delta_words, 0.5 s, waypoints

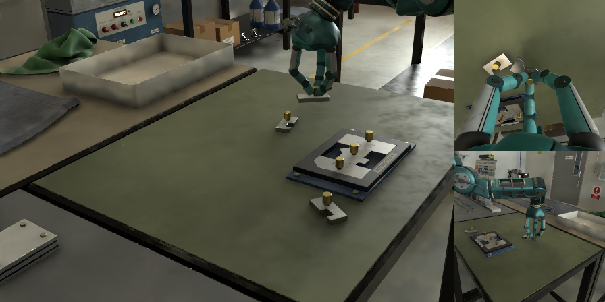R 167 408 1101, 1 100 0, 99 -1 11, 7, tips 0 -11 151, 11 6 152, -10 6 152. Base. Camera 1336, -2 44 90, 100 5 0

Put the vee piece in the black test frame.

R left 19 up 11 near 8 tipaway 1 ccw 50 open 30t500530478i462479464m538478463 B500500500
